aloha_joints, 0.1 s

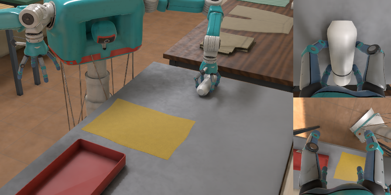R joints 40 94 -19 132 -73 98 143, 306 -373 239, 0 0 -100, 0 100 0, 126, tips 0 -73 123, 72 0 123, 0 72 123, -72 0 123. L joints 56 76 -71 108 -99 72 -61, 411 379 28, 0 0 -100, -27 -96 0, 82, tips 0 47 123, 48 0 123, 0 -48 123, -47 0 123. Torso joints 435. Base. Camera 1550 -707 849, -72 47 -50, 54 84 2
[0.969, 1.329, -1.240, 1.887, -1.722, 1.248, -1.060, 0.65, 0.000, 0.047, 0.123, 0.048, 0.000, 0.123, 0.000, -0.048, 0.123, -0.047, 0.000, 0.123, 0.699, 1.649, -0.332, 2.304, -1.269, 1.714, 2.491, 1.00, 0.000, -0.073, 0.123, 0.072, 0.000, 0.123, 0.000, 0.072, 0.123, -0.072, 0.000, 0.123, 0.435, 0.000, 0.000, 0.000]

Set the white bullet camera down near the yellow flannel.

[0.969, 1.328, -1.240, 1.887, -1.722, 1.248, -1.060, 0.62, 0.000, 0.042, 0.123, 0.048, 0.000, 0.123, 0.000, -0.048, 0.123, -0.046, 0.000, 0.123, 0.699, 1.649, -0.332, 2.304, -1.269, 1.714, 2.492, 1.00, 0.000, -0.073, 0.123, 0.072, 0.000, 0.123, 0.000, 0.072, 0.123, -0.072, 0.000, 0.123, 0.435, 0.000, 0.000, -0.001]
